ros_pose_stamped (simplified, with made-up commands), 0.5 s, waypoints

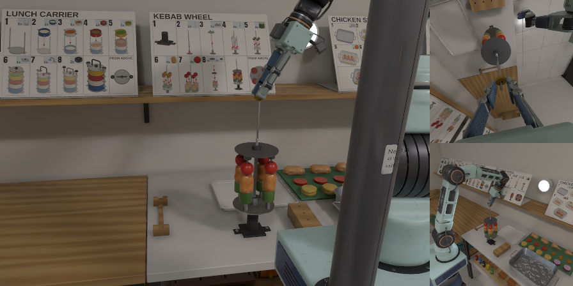R 489 76 437, -1 48 -88, -100 -2 0, 26. Base. Camera -401 375 603, 93 -18 -32, -19 -98 1
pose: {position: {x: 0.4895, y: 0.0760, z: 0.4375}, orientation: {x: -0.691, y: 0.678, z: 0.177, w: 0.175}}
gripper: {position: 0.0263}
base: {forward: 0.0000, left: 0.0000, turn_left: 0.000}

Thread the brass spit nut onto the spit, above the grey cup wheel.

pose: {position: {x: 0.4925, y: 0.0762, z: 0.3854}, orientation: {x: -0.848, y: 0.469, z: 0.217, w: 0.120}}
gripper: {position: 0.0139}
base: {forward: 0.0000, left: 0.0002, turn_left: 0.000}
